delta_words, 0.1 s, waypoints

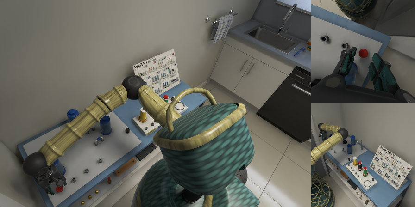R -363 903 267, 0 100 0, -68 0 -73, 46. Camera 986, 8 73 67, 99 -11 0

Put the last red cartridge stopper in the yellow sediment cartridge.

R down 18 tipaway 0
